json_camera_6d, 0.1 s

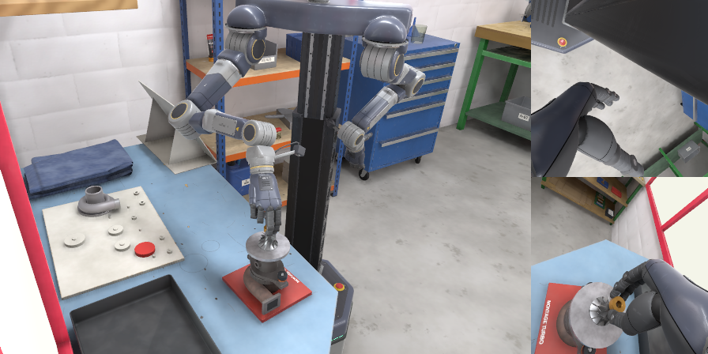R 12 126 1096, -4 88 48, 18 48 -86, 16, tips 14 31 124, 24 60 126, 6 64 126, -10 43 56, -22 42 51. L 371 -109 1642, 65 -24 72, 31 -79 -54, 96, tips 15 12 123, 21 -106 124, 4 -106 125, -13 -107 122, -28 -104 102. Base. Camera 869, 3 -86 -50
{"right": {"position": [0.012, 0.126, 1.096], "rotation": [0.982, -0.056, 0.178, 0.183, 0.480, -0.858], "gripper": 0.016, "thumb": [0.014, 0.031, 0.124], "index": [0.024, 0.060, 0.126], "middle": [0.006, 0.064, 0.126], "ring": [-0.010, 0.043, 0.056], "little": [-0.022, 0.042, 0.051]}, "left": {"position": [0.371, -0.109, 1.642], "rotation": [-0.695, -0.571, 0.436, 0.309, -0.786, -0.536], "gripper": 0.096, "thumb": [0.015, 0.012, 0.123], "index": [0.021, -0.106, 0.124], "middle": [0.004, -0.106, 0.125], "ring": [-0.013, -0.107, 0.122], "little": [-0.028, -0.104, 0.102]}, "base": [0.000, 0.000, 0.000]}

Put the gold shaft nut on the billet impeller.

{"right": {"position": [0.013, 0.128, 1.097], "rotation": [0.989, 0.111, -0.097, -0.138, 0.470, -0.872], "gripper": 0.001, "thumb": [0.017, 0.046, 0.119], "index": [0.023, 0.053, 0.123], "middle": [0.007, 0.056, 0.123], "ring": [-0.010, 0.043, 0.056], "little": [-0.021, 0.042, 0.051]}, "left": {"position": [0.372, -0.109, 1.642], "rotation": [-0.695, -0.572, 0.435, 0.310, -0.785, -0.536], "gripper": 0.096, "thumb": [0.015, 0.012, 0.123], "index": [0.021, -0.106, 0.124], "middle": [0.004, -0.106, 0.125], "ring": [-0.013, -0.107, 0.122], "little": [-0.028, -0.104, 0.102]}, "base": [0.000, 0.000, 0.000]}
